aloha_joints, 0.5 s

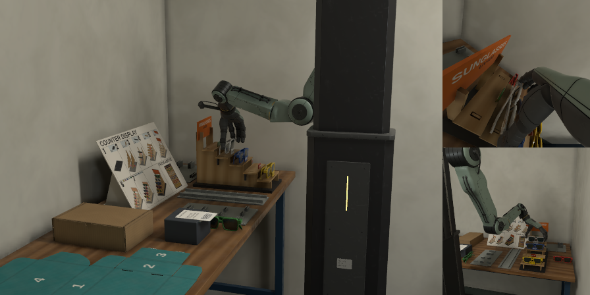R joints -77 22 83 -37 -95 73, 327 528 176, 2 0 -100, 100 -4 2, 115, tips 20 -20 143, 28 135 144, 5 130 146, -16 126 145. Torso joints 802. Base. Camera -1875 -138 656, 93 30 -21, 30 -95 -1
[-1.341, 0.385, 1.441, -0.650, -1.658, 1.270, 1.00, 0.020, -0.020, 0.143, 0.028, 0.135, 0.144, 0.005, 0.130, 0.146, -0.016, 0.126, 0.145, 0.802, 0.000, 0.000, 0.000]

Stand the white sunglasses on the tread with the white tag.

[-1.335, 0.378, 1.430, -0.637, -1.640, 1.280, 1.00, 0.020, -0.019, 0.143, 0.028, 0.135, 0.145, 0.005, 0.130, 0.146, -0.016, 0.126, 0.145, 0.802, 0.000, 0.000, 0.000]
